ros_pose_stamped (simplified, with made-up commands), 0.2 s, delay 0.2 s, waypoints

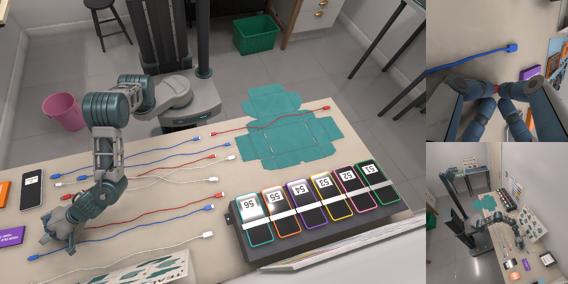R 512 -528 847, -1 -77 -64, -72 -44 54, 13, tips 0 -17 157, 15 0 156, 0 15 156, -15 0 156. Base. Camera 779 -64 1668, -47 17 -86, 29 96 2
pose: {position: {x: 0.5116, y: -0.5282, z: 0.8466}, orientation: {x: 0.834, y: -0.355, z: 0.159, w: 0.391}}
gripper: {position: 0.0128}
thumb: {thumb_x: 0.0000, thumb_y: -0.0173, thumb_z: 0.1565}
index: {index_x: 0.0146, index_y: 0.0000, index_z: 0.1555}
middle: {middle_x: 0.0000, middle_y: 0.0145, middle_z: 0.1559}
ring: {ring_x: -0.0145, ring_y: 0.0000, ring_z: 0.1556}
base: {forward: 0.0000, left: 0.0000, turn_left: 0.000}

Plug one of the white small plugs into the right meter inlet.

pose: {position: {x: 0.5090, y: -0.5247, z: 0.8585}, orientation: {x: 0.834, y: -0.354, z: 0.159, w: 0.391}}
gripper: {position: 0.0198}
thumb: {thumb_x: 0.0000, thumb_y: -0.0199, thumb_z: 0.1577}
index: {index_x: 0.0196, index_y: 0.0000, index_z: 0.1571}
middle: {middle_x: 0.0000, middle_y: 0.0191, middle_z: 0.1575}
ring: {ring_x: -0.0192, ring_y: 0.0000, ring_z: 0.1572}
base: {forward: 0.0001, left: 0.0000, turn_left: 0.000}
